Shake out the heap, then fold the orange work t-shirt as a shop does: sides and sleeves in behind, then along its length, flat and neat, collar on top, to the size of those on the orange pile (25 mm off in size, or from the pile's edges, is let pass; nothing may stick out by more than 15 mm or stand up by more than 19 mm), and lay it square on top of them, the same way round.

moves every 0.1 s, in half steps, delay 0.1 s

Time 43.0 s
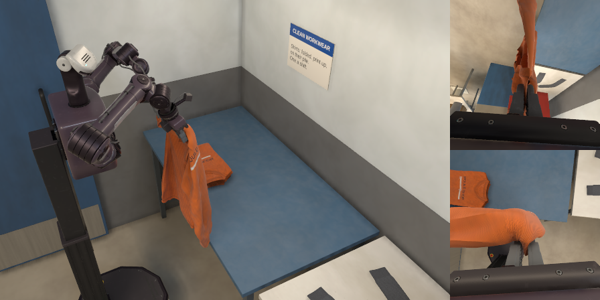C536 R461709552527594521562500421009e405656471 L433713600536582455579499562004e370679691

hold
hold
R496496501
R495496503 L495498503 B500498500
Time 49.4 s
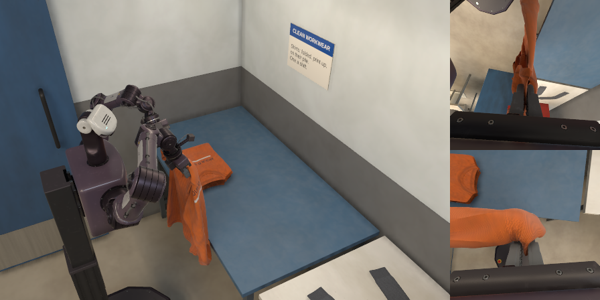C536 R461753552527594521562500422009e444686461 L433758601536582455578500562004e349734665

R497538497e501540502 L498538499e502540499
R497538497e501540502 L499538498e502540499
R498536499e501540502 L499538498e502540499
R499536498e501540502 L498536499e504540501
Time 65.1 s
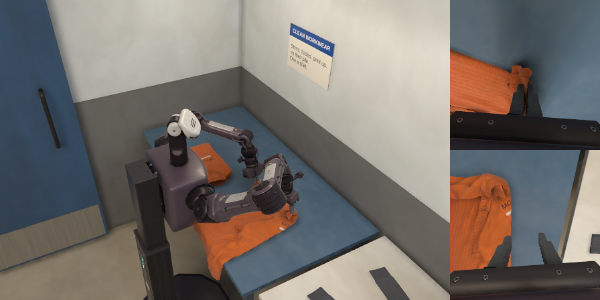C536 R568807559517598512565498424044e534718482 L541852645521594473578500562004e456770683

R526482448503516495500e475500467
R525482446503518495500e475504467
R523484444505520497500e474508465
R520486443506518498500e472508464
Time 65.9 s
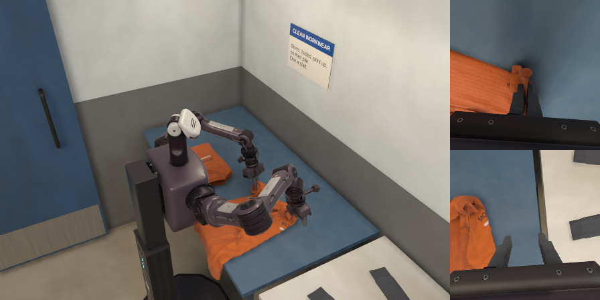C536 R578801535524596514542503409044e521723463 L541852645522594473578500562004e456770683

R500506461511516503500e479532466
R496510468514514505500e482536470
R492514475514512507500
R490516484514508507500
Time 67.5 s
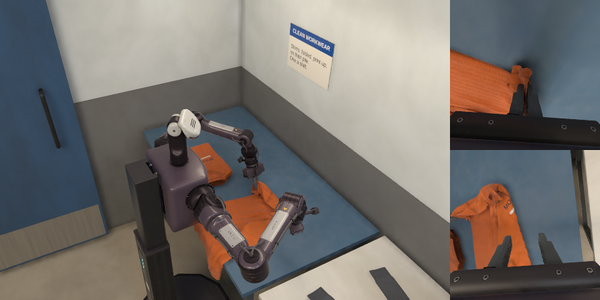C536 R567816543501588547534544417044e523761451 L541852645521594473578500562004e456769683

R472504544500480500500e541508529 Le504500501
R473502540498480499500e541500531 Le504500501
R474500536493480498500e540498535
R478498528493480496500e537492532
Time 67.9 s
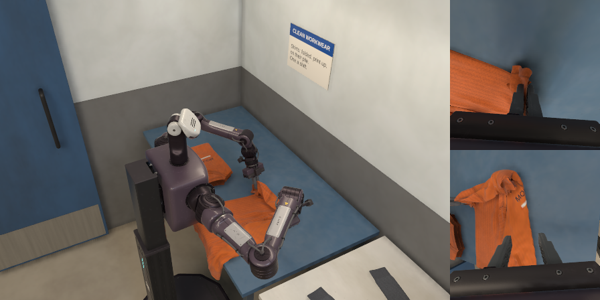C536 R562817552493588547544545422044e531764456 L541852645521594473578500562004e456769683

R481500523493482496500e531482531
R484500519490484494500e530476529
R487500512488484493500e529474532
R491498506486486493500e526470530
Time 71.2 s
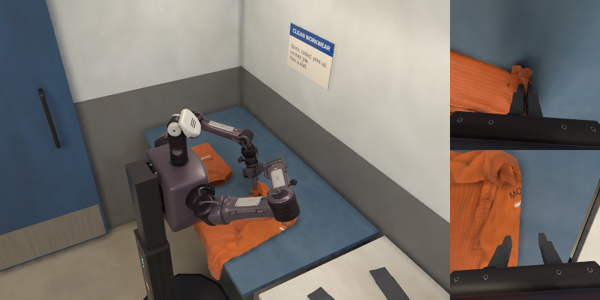C536 R559824567506600506569500428044e549735490 L541852646521594473578500562004e456769683

R486538564502508499496e520506577
R486538564502508499495e516508578
R488538563502508499500e514516577
R488538563502508499500
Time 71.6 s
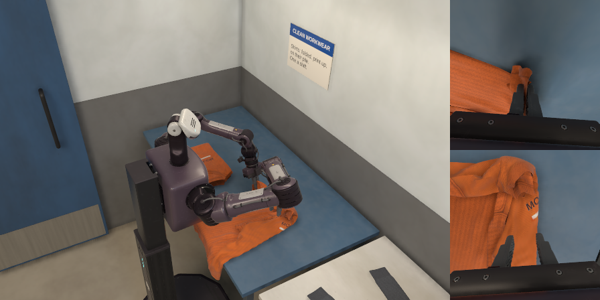C536 R557834582506600505564500423036e553736507 L541852646522594473578500562004e456769683

R490536556502508499500
R492530548500508500500
R491522536
R491514523501502498500
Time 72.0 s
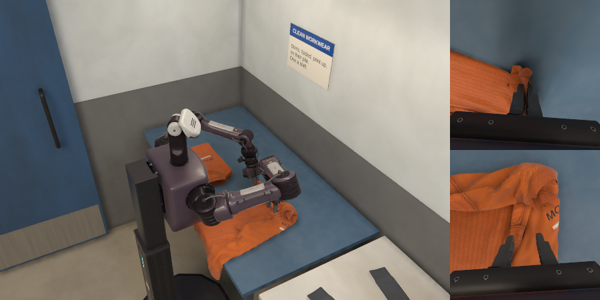C536 R555841594507600505560500420036e555741522 L541852646522594473578500562004e456769683

R497506511
hold
hold
hold
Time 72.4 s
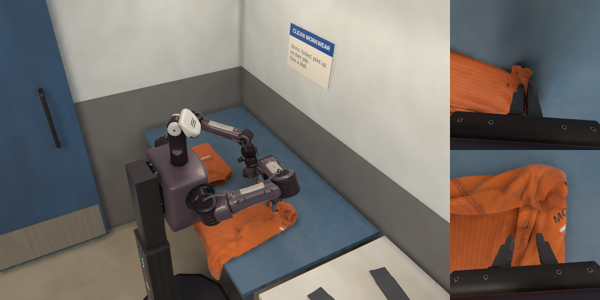C536 R554843597508600505559500419036e555742526 L541852646522594473578500562004e456769684

hold
hold
R499498496
hold
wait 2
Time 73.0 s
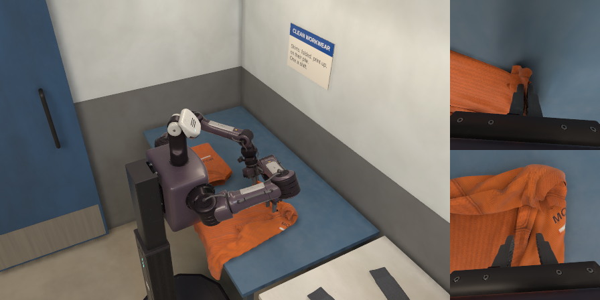C536 R554843597508600506559500419036e555742525 L541852646522594473578500562004e456769683

R499504498500502500500
R500510500501504502503
R499516502501506502500
R499522504500506500504
R499528504500508500500e501514518
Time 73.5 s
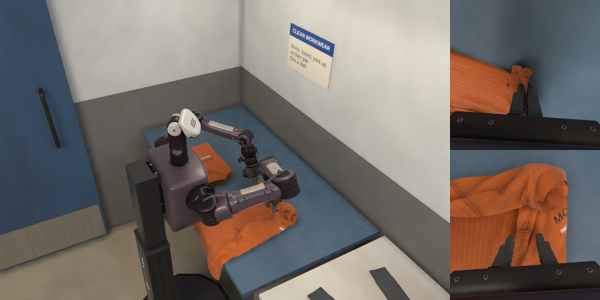C536 R555845597507600505557501418036e555744526 L541852646522594473578500562004e456769683

R499530504500508500500
R499532502e505530511
R498532499e506542509
R499530498e505534505
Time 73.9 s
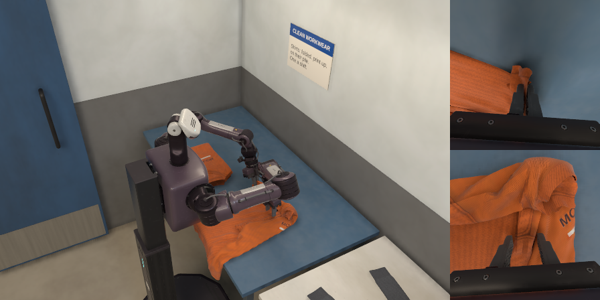C536 R555852598507600505553500415040e556748529 L541852646522594473578500562004e456769683

R499524498500500500500
R499518498
R498512499
hold
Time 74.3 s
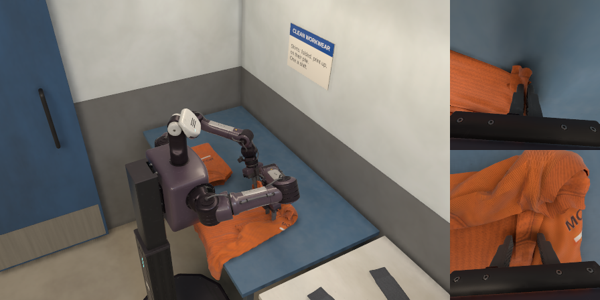C536 R555858598507600504553500415040e557753530 L541852646522594473578500562004e456769683

R499500498
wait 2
R499500496500500500495
R501500496500500500489
R500500494
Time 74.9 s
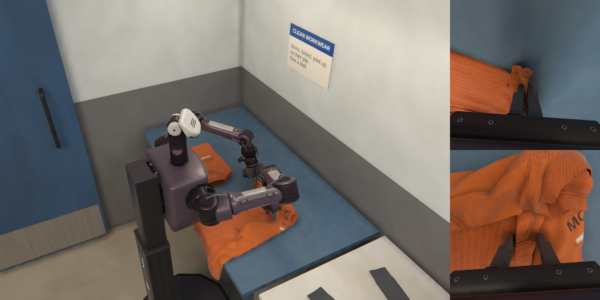C536 R555859598507600504553500415040e557754530 L541852646522594473578500562004e456769683

R500498494502500499488
R502498493
R502498493500500500492
R500500494
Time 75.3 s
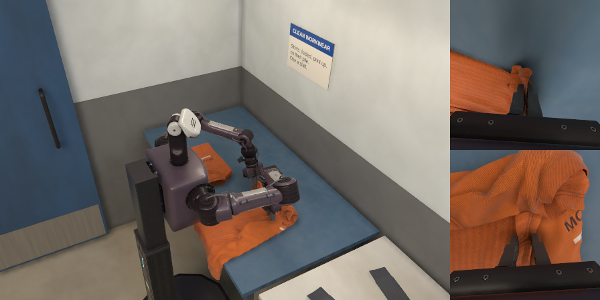C536 R555859597507600505553500415023e557754529 L541852646522594473578500562004e456769683

R501500496500500500495
R501500496
R502500493500500500497
hold
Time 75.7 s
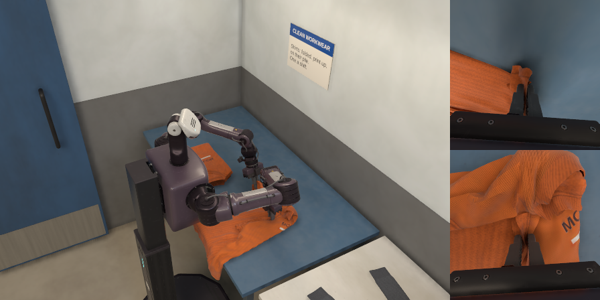C536 R556859597507600505553500415010e557754528 L541852646522594473578500562004e456769683

R500500494
R502500493
R502500493
hold
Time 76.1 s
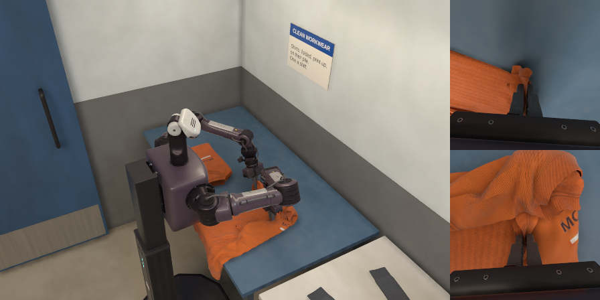C536 R556859596507600505553500415006e557754527 L541852646522594473578500562004e456769683

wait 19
R499500498500500500504
hold
R499500498500500500495
hold
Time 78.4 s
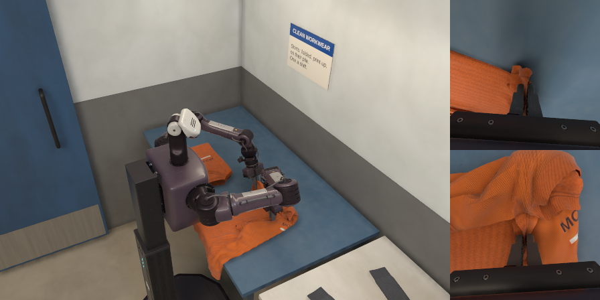C536 R557859596507600505553500415008e557754527 L541852646522594473578500562004e456769683

hold
hold
hold
hold
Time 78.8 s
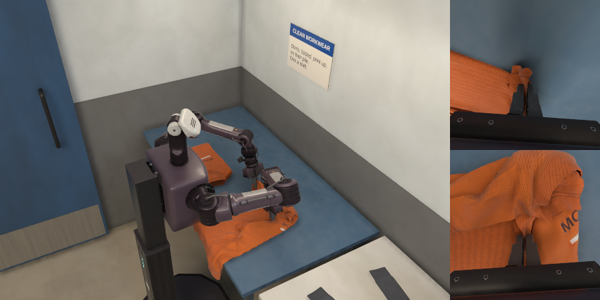C536 R557859596507600505553500415004e557754527 L541852646522594473578500562004e456769683

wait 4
R501490496499496498500
R504480493499490498500
R508466492502484499500
R510456491502480499500
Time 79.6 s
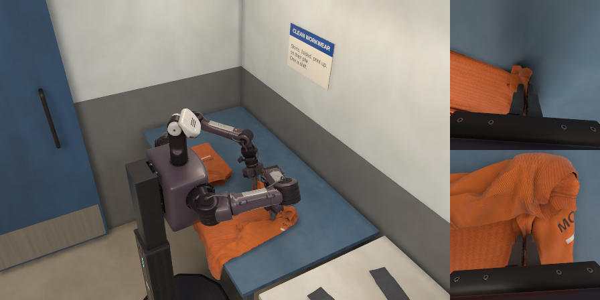C536 R558856595507600505557500418003e557753526 L541852646522594473578500562004e456769683

R513446488500476500500e495464481
R515440488500472500500e493462481
R515438488500472500500e493464479
R517442487500472500500
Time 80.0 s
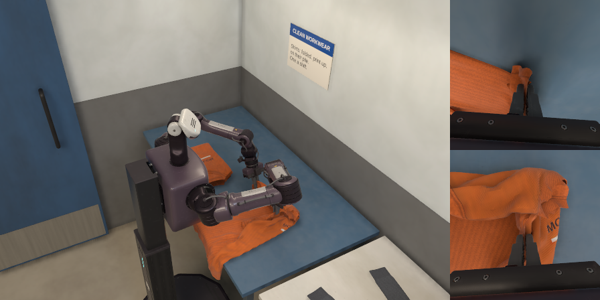C536 R561844593507600507572500431003e556745521 L541852646522594473578500562004e456769683

R522458480500470500500 L500496500
R526476475500470500500 L502494501
R532486471500470500500 L505494503
R534488471499470498500 L503494503
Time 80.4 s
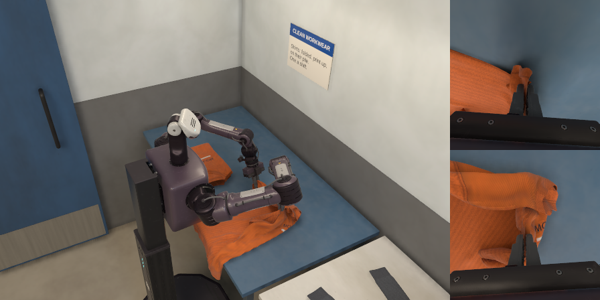C536 R567836588505600508586500449003e555740514 L542851646522594473578500562004e456769683

R531490469500472500500 L503492503
R531490469498472501500 L503492503
R531490469498470499500e495488489 L503492503
R533492469499470498500 L501494504
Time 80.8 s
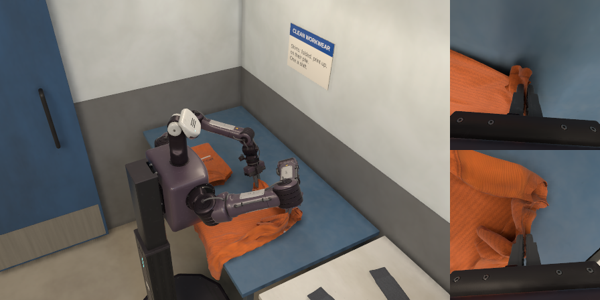C536 R574834582503600508595500470003e554738508 L543850647522594473578500562004e457769683

R534490471500470500500 L501494504
R532492471500470500500e502512485 L503492505
R532496471502472499500e504518483 L505492505
R529506470502472499500e504520484 L503496505500502500500
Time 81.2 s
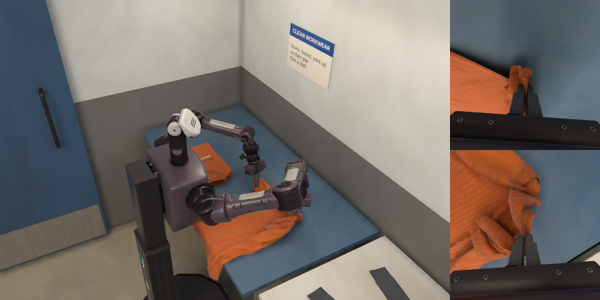C536 R582832575501600509600500492003e554738504 L544849649521594473578500562004e457768683

R528514472502470499500e505524486 L504498507500504500500
R528520472504470501500 L504498507500506500500
R528522472504470501500e506526490 L504498507500506500500
R528522472504470501500e506526492 L504498507502506499500
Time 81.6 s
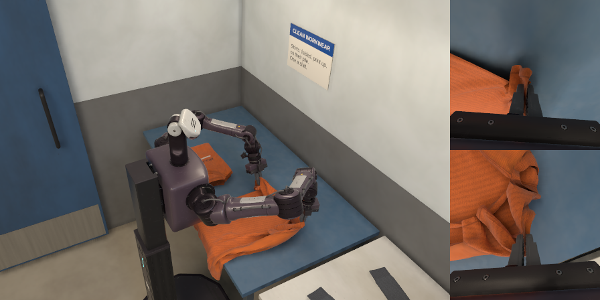C536 R589836569498599512599500515003e554742500 L545849650520594472580500559004e459768683

R528524472504472501500 L502498508
R526522475506472498500 L502498508500504500500
R525518477504474499500e505518503 L502500508500506500500
R521514478504478501500e506522507 L502500506
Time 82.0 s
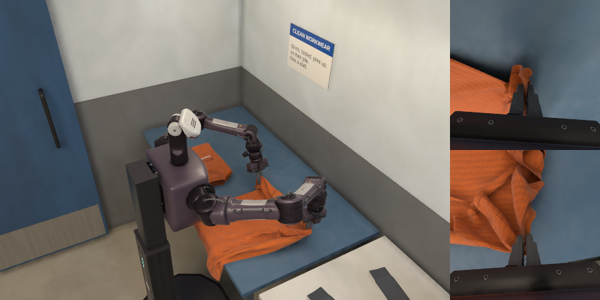C536 R595841563495599515593500536003e555746497 L546849652519594472583500556004e460767682

R514512484502482501500e504514507 L502498506500502500500
R510508489502488499500e504510509 L501498504
R503502495 L498498501500502500500
R499500498499498498500
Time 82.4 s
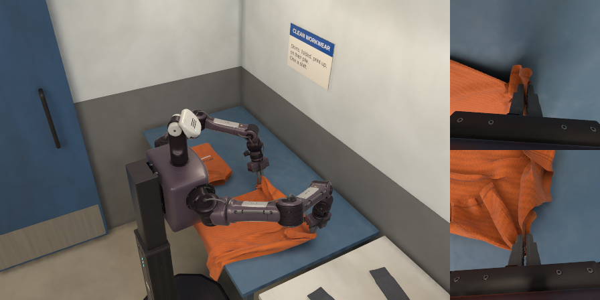C536 R599844560492598516588500547003e555750497 L547849653519594472583500555004e461767681

R496498499
L498498501
hold
hold
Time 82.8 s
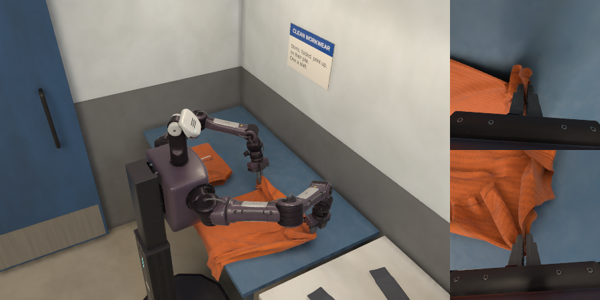C536 R599844560493599516588499547003e555750497 L547849653518594472584500555004e461767681

hold
hold
R498498501
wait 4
R498518501 L496516509495500495500
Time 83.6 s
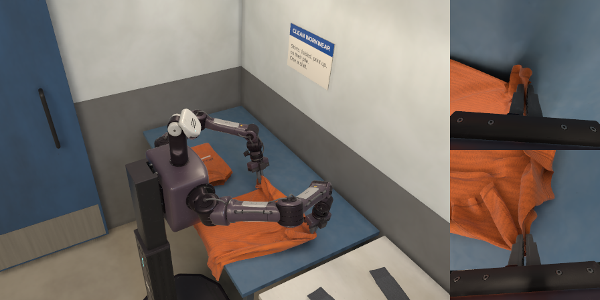C536 R599844560493599516588499547003e555750497 L547849653518594472584500555004e462767681

R496536501 L494534518492500494500
R497544503 L493542522490500492500
R499540502500500500500 L493538522490502492500
R498524501 L493522512
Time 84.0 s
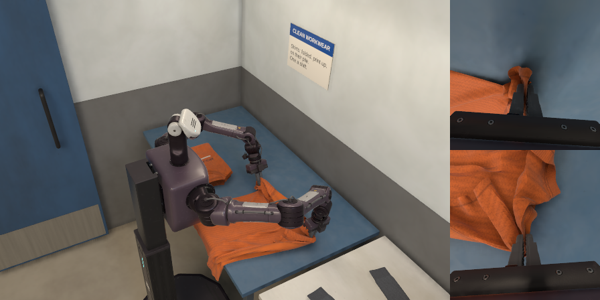C536 R599852561492599515588500547003e556753498 L546856657522591466584500555004e459770682

L497506503
hold
L498498499
hold
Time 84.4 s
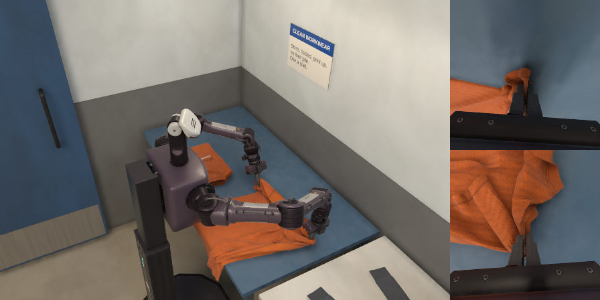C536 R599854561492598516588499547003e557754499 L546858658523591464584500554004e458772683

hold
R496498501
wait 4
L496500501500500500540
hold
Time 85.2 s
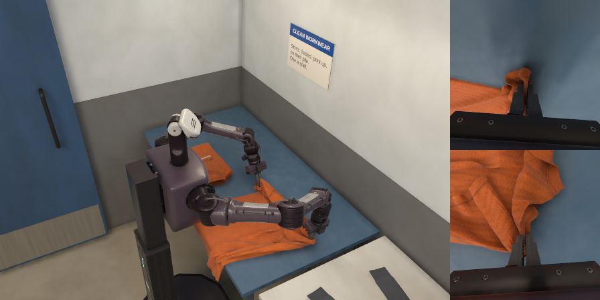C536 R599854561492598516588499547003e557754499 L546858658523591464584500554004e458772683

hold
L498498499
hold
hold
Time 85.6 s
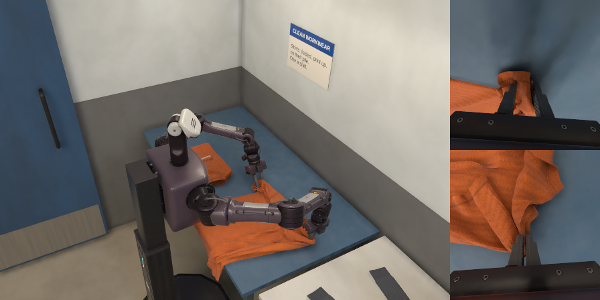C536 R599854561492598516588499547003e557754499 L546858658523591464584500554035e458772683

hold
hold
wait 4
L495488503
L492476508502498501500
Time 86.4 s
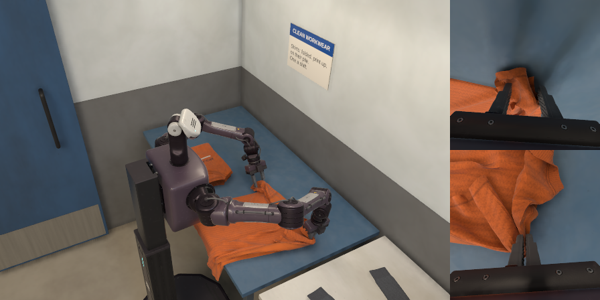C536 R599854561492598516588499547003e557754499 L546858658523591464584500554044e458772683

L489460513507498504500
L486450516508500506500
L487440514510500506500
L491436506512500507500e514458498
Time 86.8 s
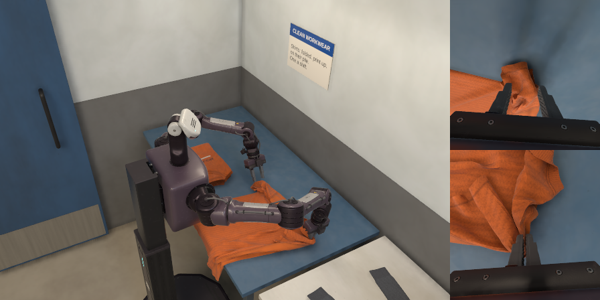C536 R599854561492598516588499547003e557754499 L544849661520593469584500555044e456768684

L505436488515502509500
L517440471517504510500e555454473
L523440461518506512500e565440463
L523442461518504512500e563430455
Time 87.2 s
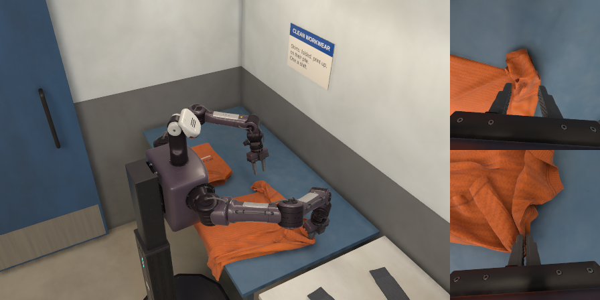C536 R599854561492599515588499547003e557754499 L546835658514597480585499553044e461758681

L520446464515502511500e557432450
L515452469513504509500e545440451
R496498501 L511464479510504506500e536456457
L507476486507502502500e525472469
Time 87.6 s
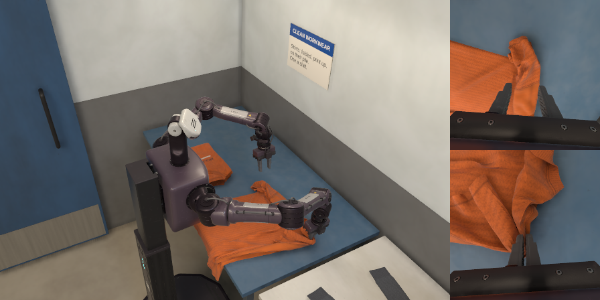C536 R599854561492598516588499547003e557754499 L551824650506599490586500551044e473743672

L502488493502500501500e516486481
hold
hold
hold
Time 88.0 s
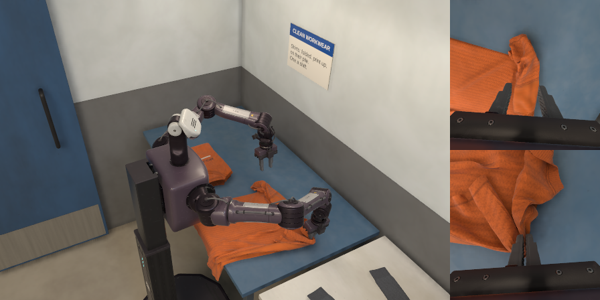C536 R599854561492598516588499547003e557754499 L552821649505600492586500551044e475739668

hold
L497504495501500498500
L495512489504500493500e497500503
L495518483505500488500
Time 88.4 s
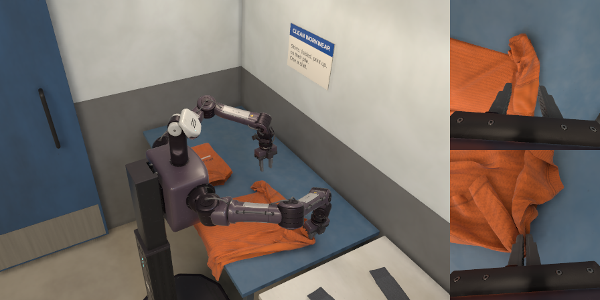C536 R599854561492598516588499547003e557754499 L552822649505600493586499551044e475739668

L496524476506500484500
L496530470508498481500
L496532468509498479497
L495532466509500477500
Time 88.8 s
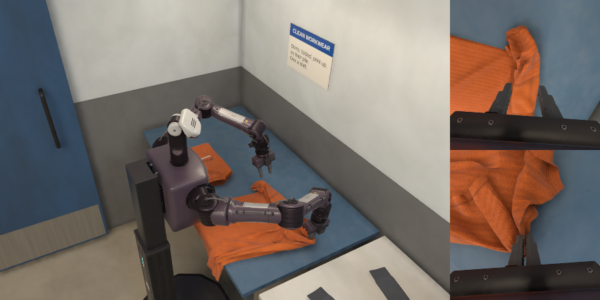C536 R599854561492598516588499547003e557754499 L551829643519598499585484551044e472741671

L495534464509500477500
L497534464509500477500
L497532466509500477500
L496528470509500479500e511512495
